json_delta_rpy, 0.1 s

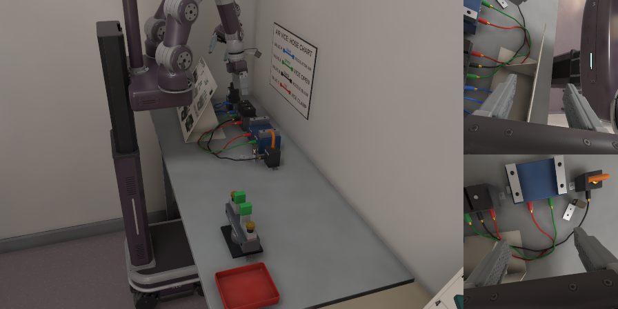R 350 -75 271, 12 -12 -99, 0 -99 12, 94. L 320 162 347, -44 -54 -72, -87 5 49, 70. Base. Camera -149 -1528 897, 26 81 -53, 96 -30 2

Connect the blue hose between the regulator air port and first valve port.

{"left": {"position": {"x": -9.2, "y": 2.8, "z": -18.2}, "rotation": {"roll": -0.1, "pitch": 0.2, "yaw": 0.0}, "grip": 0.59}}
